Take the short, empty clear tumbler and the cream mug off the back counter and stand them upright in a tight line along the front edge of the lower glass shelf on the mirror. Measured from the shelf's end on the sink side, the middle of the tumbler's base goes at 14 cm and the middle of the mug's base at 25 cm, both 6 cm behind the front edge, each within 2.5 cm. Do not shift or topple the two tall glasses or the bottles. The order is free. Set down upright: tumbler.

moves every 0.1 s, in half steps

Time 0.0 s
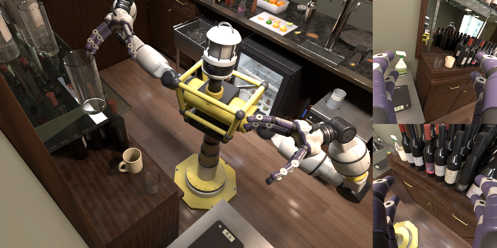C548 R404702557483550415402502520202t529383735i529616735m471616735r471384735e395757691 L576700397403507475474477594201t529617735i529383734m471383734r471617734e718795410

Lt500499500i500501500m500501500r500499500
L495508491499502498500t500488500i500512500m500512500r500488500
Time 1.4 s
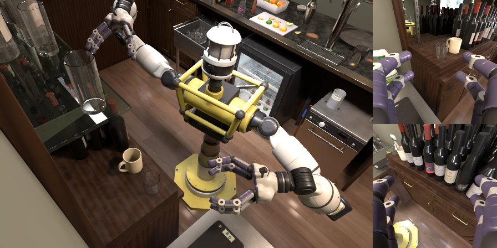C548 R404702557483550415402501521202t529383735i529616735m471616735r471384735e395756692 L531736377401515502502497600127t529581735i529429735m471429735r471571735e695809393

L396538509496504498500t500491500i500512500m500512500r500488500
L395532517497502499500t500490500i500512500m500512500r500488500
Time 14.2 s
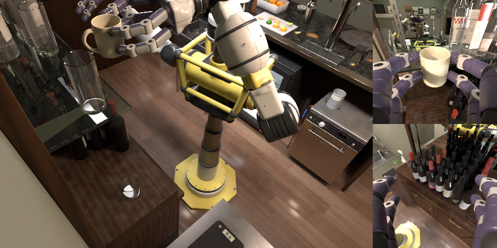C548 R404654557483550415402502520202t529383735i529616735m471616735r471384735e397708693 L450596419413517455454500589072t529550734i529452734m471455734r471546734e582668403

L428504462
L427502460
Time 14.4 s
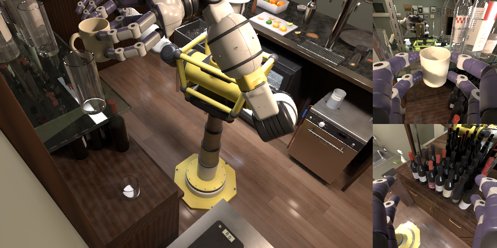C548 R404654557483550415402502521202t529383735i529616735m471616735r471384735e397708693 L442597414413518455454500589072t529550734i529452734m471455734r471546734e579668404

L432502464
L441500468e465512512
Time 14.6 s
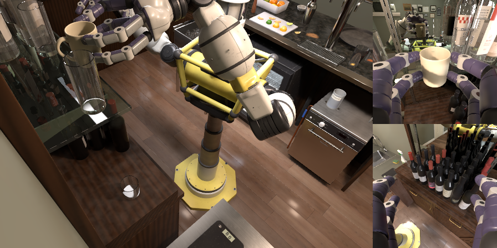C548 R404654557483550415402502521202t529383735i529616735m471616735r471384735e397708693 L434597410413519455454500589072t529550734i529452734m471455734r471546734e575669406

L447500471e467512511
L452502475
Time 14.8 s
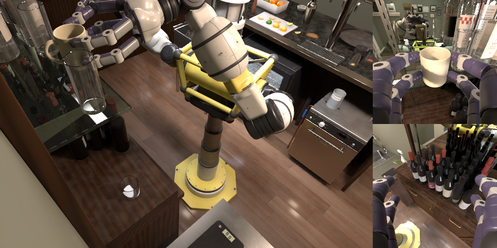C548 R404654557483550415402502521202t529383735i529616735m471616735r471384735e397708694 L428598407413519455454500589072t529550734i529452734m471455734r471546734e571670408

L460502480
L473506486
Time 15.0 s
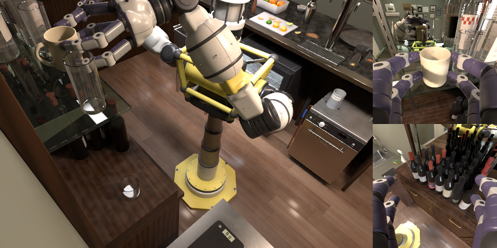C548 R404654557483550415402502521202t529383735i529616735m471616735r471384735e397708693 L423598405413518455454500589072t529550734i529452734m471455734r471546734e569670409

L482510490
hold
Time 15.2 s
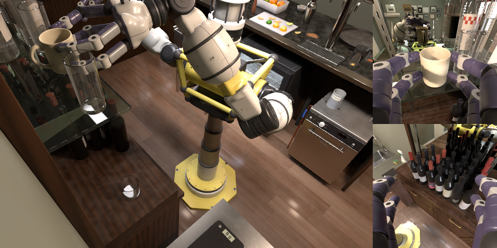C548 R404654557483550415402502521202t529383735i529616735m471616735r471384735e397708693 L421599404413517455454500589072t529550734i529452734m471455734r471546734e568671409

L497504499
hold
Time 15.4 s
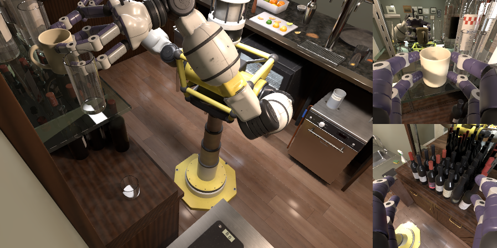C548 R404654557483550415402502520202t529383735i529616735m471616735r471384735e397708693 L421599403413517454454500589072t529550734i529452734m471455734r471546734e568671408

hold
L500504500501500497500t500495499i500508499m500507499r500493499
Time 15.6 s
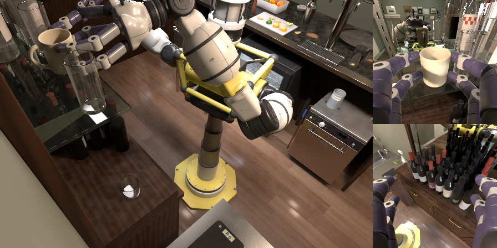C548 R404654557483550415402502520202t529383735i529616735m471616735r471384735e397708693 L421599404413517454454500589072t529550734i529452734m471455734r471546734e568671408

Lt500501500i500501500m500501500r500500501
Lt500502500i500498500m500498500r500502500
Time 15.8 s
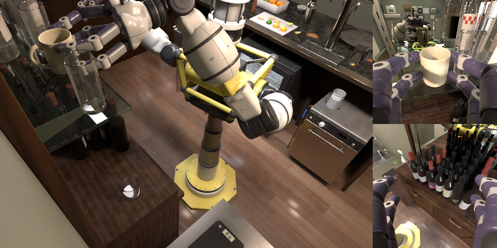C548 R404654557483550415402502520202t529383735i529616735m471616735r471384735e397708693 L421599404413517454454500589074t530551734i529451735m471454734r471547735e568671409

L501504502t500504500i500496500m500496500r500504500
Lt500504500i500496500m500496500r500504499
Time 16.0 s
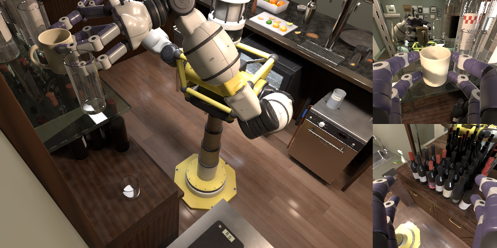C548 R404654557483550415402502520202t529383735i529616735m471616735r471384735e397709693 L421599404413518454454500589077t530552734i529449735m471453734r471548735e568671409

L507500503
L521498511t500500501i500498500m500495500r500504500
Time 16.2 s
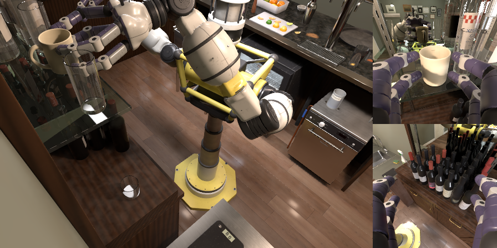C548 R404654557483550415402502520202t529383735i529616735m471616735r471384735e397708693 L422600404413518454454500589082t530555734i529447735m471450734r471551734e568671408

L540498520t500499500
L560498529500500500500t500499500i500499500m500496500
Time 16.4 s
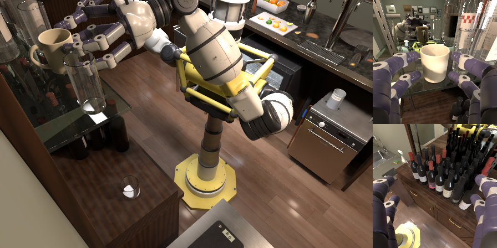C548 R404654557483550415402502520202t529383735i529616735m471616735r471384735e397709693 L425599406413517454454500589082t530554735i529447735m471448734r471553734e570671407

L573498535
L578500539r500501500
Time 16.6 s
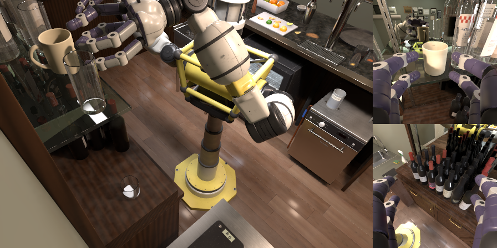C548 R404654557483549415402502520202t529383735i529616735m471616735r471384735e396709693 L433599410413516454454500589082t530554735i529446735m471446734r471553735e575671404

L579508538e536502478
L576530529501502497500
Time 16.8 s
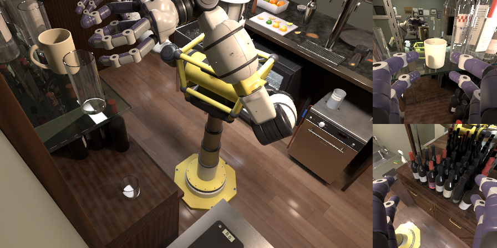C548 R404654557484549415402502520202t529383735i529616735m471616735r471384735e396709693 L442600414412515454454500589082t530554735i529446735m471446734r471554735e579672401

L568558515
L549584496502504496500
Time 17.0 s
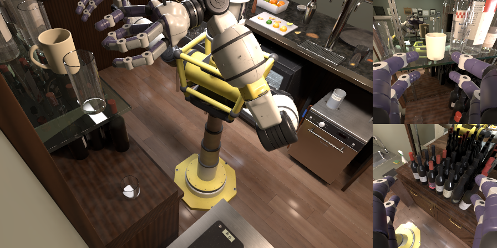C548 R404654557484549415402502520202t529383735i529616735m471616735r471384735e396709693 L450605417412515455454500589082t530554735i529446735m471446734r471554735e584676396

L529598482502506496500
L518606475
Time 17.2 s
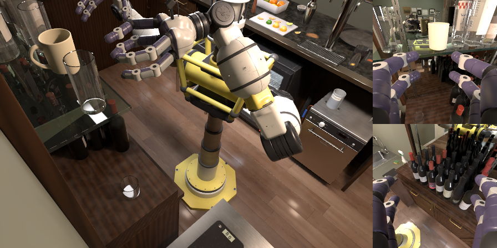C548 R404654557484549415402502520202t529383735i529616735m471616735r471384735e396709693 L453615415411514456456500590082t530554735i529446735m471446734r471554735e589684390

L514606473502504496500
L517608474502504499500e534588456
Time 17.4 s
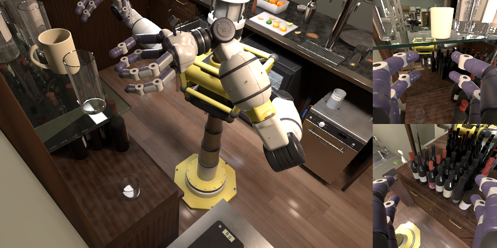C548 R404654557484549415402502520202t529383735i529616735m471616735r471384735e396709693 L455627413411514458457500590082t530554735i529446735m471446734r471554735e593692385

L516606472502506499500
L513612471
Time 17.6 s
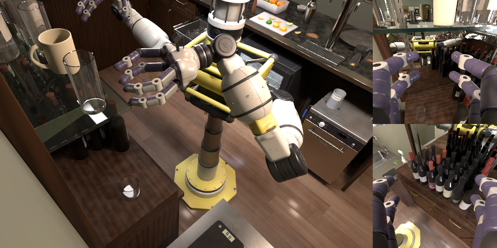C548 R404654557483549415402502520202t529383735i529616735m471616735r471384735e396709693 L457638410410513459459500591082t530554735i529446735m471446734r471554735e597703381

L514606473501504497500
L516608476501506497500
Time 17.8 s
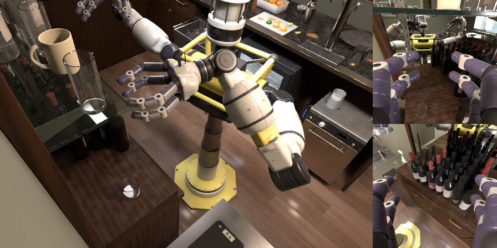C548 R404654556483549415402502520202t529383735i529616735m471616735r471384735e396709693 L458647408409513460460500591082t530554735i529446735m471446734r471554735e602712377

L517608474
L515606470502504499500
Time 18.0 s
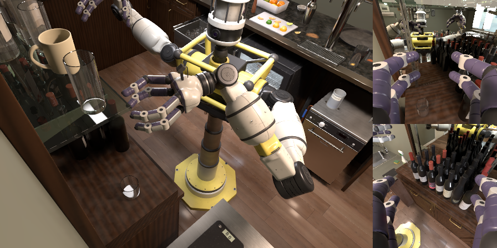C548 R404654557484549415402502520202t529383735i529616735m471616735r471384735e396709693 L460661405408513462462500592082t530554735i529446735m471446734r471554735e608721375

L514608473502506499500
L515608475500506500500
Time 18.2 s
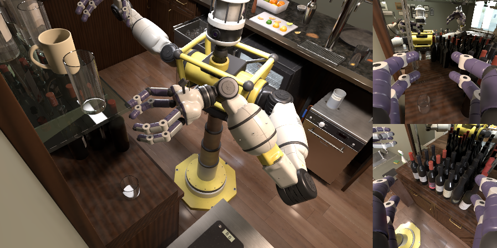C548 R404654557483549415402502520202t529383735i529616735m471616735r471384735e396709693 L461669403408513463463500593082t530554735i529446735m471446734r471554735e614731373

L515606475
L515608475499504498500
